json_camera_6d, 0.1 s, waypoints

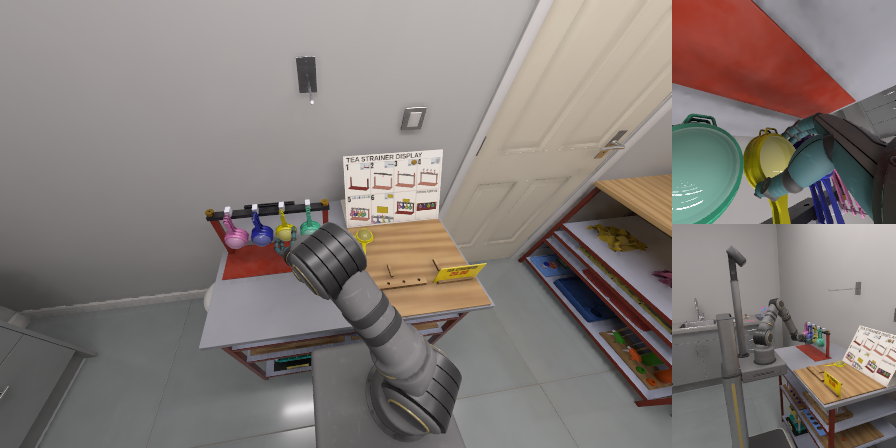R -175 40 795, -16 -77 62, -69 53 49, 65, tips 13 1 105, 18 78 106, 4 78 105. Base. Head -8 47. Camera 1554, 0 -68 -73
{"arm": {"position": [-0.175, 0.040, 0.795], "rotation": [0.705, 0.352, 0.616, -0.692, 0.533, 0.487], "gripper": 0.065, "thumb": [0.013, 0.001, 0.105], "index": [0.018, 0.078, 0.106], "middle": [0.004, 0.078, 0.105]}, "base": [0.000, 0.000, 0.000], "head": [-0.139, 0.821]}

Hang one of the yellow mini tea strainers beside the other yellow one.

{"arm": {"position": [-0.175, 0.040, 0.795], "rotation": [0.705, 0.350, 0.617, -0.692, 0.532, 0.488], "gripper": 0.050, "thumb": [0.013, 0.008, 0.105], "index": [0.018, 0.075, 0.107], "middle": [0.004, 0.075, 0.105]}, "base": [0.000, -0.001, 0.000], "head": [-0.140, 0.821]}
